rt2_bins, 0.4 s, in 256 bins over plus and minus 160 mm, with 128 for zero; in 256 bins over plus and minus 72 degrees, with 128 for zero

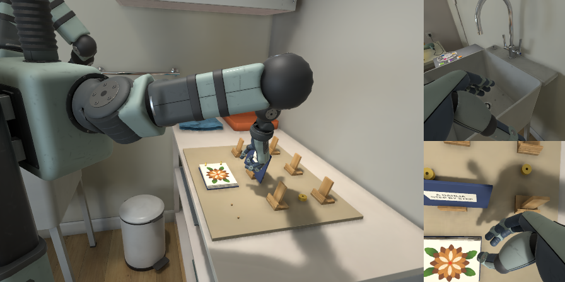R 438 -323 114, 9 73 -68, 6 -69 -72, 19, tips 13 23 104, 20 55 105, 6 55 105, -8 34 55. L 348 396 265, 53 35 -77, 55 -83 0, 81, tips 13 10 103, 18 -89 104, 3 -89 105, -11 -90 102. Base. Camera -233 -599 472, 79 48 -38, 53 -85 4

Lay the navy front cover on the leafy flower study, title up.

0 155 109 158 120 104 137 194 128 128 128 128 128 128 128 128 128 128 128 128 128 128 128 128 128 128 0 128 128 128 128 128 128 128 128 128 128 128 128 128 128 128
